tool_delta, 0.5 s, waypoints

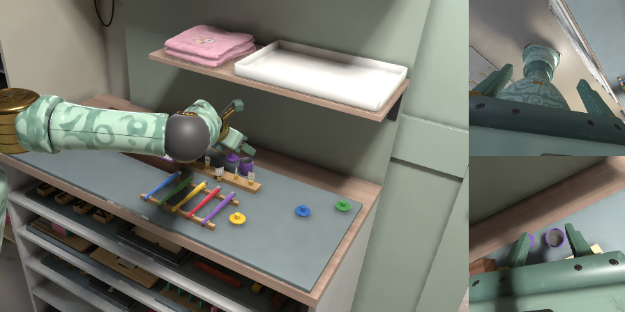R 52 652 1123, 54 66 52, 69 0 -72, 60. L -657 396 1010, 0 100 0, 99 0 12, 110. Base. Camera 1609, 2 52 85, 100 -5 0

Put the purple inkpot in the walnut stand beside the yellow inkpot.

R497508509500500500500 L501500500 B500500500
